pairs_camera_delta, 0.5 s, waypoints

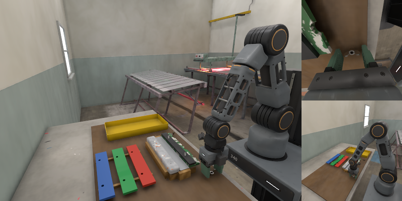R 243 276 635, 3 95 30, 93 -14 34, 52. Base. Camera 1404, -3 -95 -30

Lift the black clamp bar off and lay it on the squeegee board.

position x=-5 y=-38 z=-9 rotation rx=-0.1 ry=+0.0 rz=+0.1 grip=-5 | base forward=+0 left=+0 turn_left=+0.0
